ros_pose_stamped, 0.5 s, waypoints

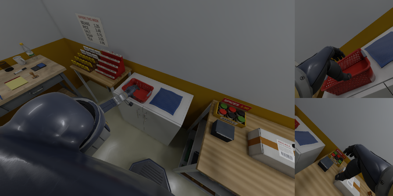R 381 -381 399, 35 13 -93, 87 32 38, 84, tips 15 -3 125, 21 96 125, 4 96 125, -13 96 121, -27 96 107. L 554 429 102, 57 -2 -82, -82 3 -57, 63, tips 15 -8 125, 21 -86 126, 4 -85 125, -12 -86 121, -26 -84 111. Base. Head 31 52. Camera 97 39 780, 53 32 -79, 51 -86 0
right_pose: {position: {x: 0.3812, y: -0.3810, z: 0.3986}, orientation: {x: 0.564, y: 0.803, z: 0.157, w: 0.109}}
right_gripper: {position: 0.0837}
right_thumb: {thumb_x: 0.0148, thumb_y: -0.0026, thumb_z: 0.1248}
right_index: {index_x: 0.0209, index_y: 0.0961, index_z: 0.1254}
right_middle: {middle_x: 0.0038, middle_y: 0.0960, middle_z: 0.1252}
right_ring: {ring_x: -0.0128, ring_y: 0.0964, ring_z: 0.1212}
right_little: {little_x: -0.0273, little_y: 0.0958, little_z: 0.1066}
left_pose: {position: {x: 0.5539, y: 0.4285, z: 0.1015}, orientation: {x: -0.663, y: 0.686, z: -0.216, w: 0.208}}
left_gripper: {position: 0.0626}
left_thumb: {thumb_x: 0.0150, thumb_y: -0.0079, thumb_z: 0.1248}
left_index: {index_x: 0.0210, index_y: -0.0856, index_z: 0.1255}
left_middle: {middle_x: 0.0037, middle_y: -0.0855, middle_z: 0.1251}
left_ring: {ring_x: -0.0124, ring_y: -0.0863, ring_z: 0.1212}
left_little: {little_x: -0.0264, little_y: -0.0840, little_z: 0.1106}
base: {forward: 0.0000, left: 0.0000, turn_left: 0.000}
head: {pan: 0.538, tilt: 0.903}

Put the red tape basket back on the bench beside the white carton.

right_pose: {position: {x: 0.3814, y: -0.3811, z: 0.3985}, orientation: {x: 0.565, y: 0.803, z: 0.157, w: 0.107}}
right_gripper: {position: 0.0834}
right_thumb: {thumb_x: 0.0149, thumb_y: -0.0026, thumb_z: 0.1248}
right_index: {index_x: 0.0208, index_y: 0.0954, index_z: 0.1254}
right_middle: {middle_x: 0.0039, middle_y: 0.0962, middle_z: 0.1252}
right_ring: {ring_x: -0.0128, ring_y: 0.0962, ring_z: 0.1212}
right_little: {little_x: -0.0279, little_y: 0.0966, little_z: 0.1063}
left_pose: {position: {x: 0.5589, y: 0.4867, z: 0.0737}, orientation: {x: -0.664, y: 0.686, z: -0.214, w: 0.209}}
left_gripper: {position: 0.0627}
left_thumb: {thumb_x: 0.0151, thumb_y: -0.0078, thumb_z: 0.1248}
left_middle: {middle_x: 0.0037, middle_y: -0.0856, middle_z: 0.1251}
left_ring: {ring_x: -0.0124, ring_y: -0.0861, ring_z: 0.1212}
left_little: {little_x: -0.0265, little_y: -0.0843, little_z: 0.1108}
base: {forward: 0.0000, left: 0.0002, turn_left: 0.000}
